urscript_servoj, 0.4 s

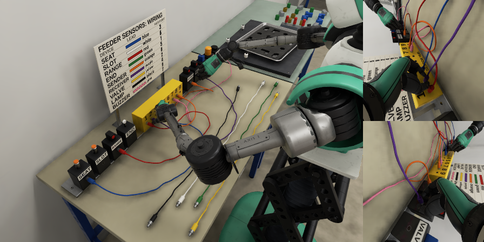R joints 50 50 -65 71 104 -34 -114, 610 -276 62, 69 -10 -71, -1 99 -15, 13, tips 16 27 124, 16 67 125, 7 44 69, -10 40 61, -22 40 55. L joints 59 41 -81 79 76 -24 -72, 605 128 64, 68 9 -73, -2 99 11, 7, tips 16 -32 124, 16 -63 124, 6 -45 63, -10 -43 56, -22 -42 51. Torso joints 386. Base. Camera 55 764 840, 40 -61 -69, -84 -55 -1
servoj([0.8751, 0.8738, -1.1313, 1.2315, 1.8222, -0.5971, -1.9885]) # right
rq_move(220) # right
set_thumb([0.016, 0.027, 0.124]) # right
set_index([0.016, 0.067, 0.125]) # right
set_middle([0.007, 0.044, 0.069]) # right
set_ring([-0.010, 0.040, 0.061]) # right
set_little([-0.022, 0.040, 0.055]) # right
servoj([1.0333, 0.7072, -1.4092, 1.3736, 1.3201, -0.4262, -1.2522]) # left
rq_move(236) # left
set_thumb([0.016, -0.032, 0.124]) # left
set_index([0.016, -0.063, 0.124]) # left
set_middle([0.006, -0.045, 0.063]) # left
set_ring([-0.010, -0.043, 0.056]) # left
set_little([-0.022, -0.042, 0.051]) # left
set_torso([0.386])
set_base([0.000, 0.000, 0.0000])

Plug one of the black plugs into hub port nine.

servoj([0.8748, 0.9975, -1.1705, 1.4310, 1.7198, -0.5353, -1.7869]) # right
set_thumb([0.015, 0.027, 0.124]) # right
set_middle([0.006, 0.044, 0.072]) # right
set_ring([-0.010, 0.040, 0.063]) # right
set_little([-0.021, 0.039, 0.060]) # right
servoj([1.0196, 0.8132, -1.3871, 1.5694, 1.1023, -0.4701, -0.9925]) # left
rq_move(234) # left
set_thumb([0.016, -0.031, 0.124]) # left
set_index([0.015, -0.064, 0.125]) # left
set_middle([0.006, -0.044, 0.066]) # left
set_ring([-0.010, -0.042, 0.058]) # left
set_little([-0.022, -0.041, 0.053]) # left
set_base([0.000, 0.000, -0.0002])
